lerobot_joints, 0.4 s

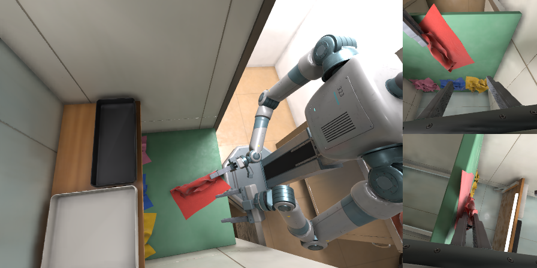R joints 5 13 -69 89 -85 -49 5, 494 75 828, 95 31 -7, 3 12 99, 13. L joints 4 22 -17 144 6 -100 -144, 505 238 994, 67 0 -74, -10 99 -9, 85. Torso joints 847. Base. Camera 695 259 1850, -16 -38 -91, -98 13 12
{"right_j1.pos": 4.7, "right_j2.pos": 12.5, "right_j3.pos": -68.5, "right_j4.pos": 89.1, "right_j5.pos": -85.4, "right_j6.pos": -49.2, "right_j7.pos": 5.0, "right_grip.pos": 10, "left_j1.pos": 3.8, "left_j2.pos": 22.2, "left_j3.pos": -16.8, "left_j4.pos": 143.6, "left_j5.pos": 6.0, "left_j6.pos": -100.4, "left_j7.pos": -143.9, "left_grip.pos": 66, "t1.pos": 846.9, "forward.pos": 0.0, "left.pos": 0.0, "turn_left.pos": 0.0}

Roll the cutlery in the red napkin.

{"right_j1.pos": 4.6, "right_j2.pos": 12.5, "right_j3.pos": -68.4, "right_j4.pos": 89.3, "right_j5.pos": -84.9, "right_j6.pos": -49.0, "right_j7.pos": 4.5, "right_grip.pos": 6, "left_j1.pos": 3.8, "left_j2.pos": 22.2, "left_j3.pos": -16.8, "left_j4.pos": 143.6, "left_j5.pos": 6.0, "left_j6.pos": -100.4, "left_j7.pos": -143.9, "left_grip.pos": 66, "t1.pos": 846.8, "forward.pos": 0.0, "left.pos": 0.2, "turn_left.pos": 0.0}
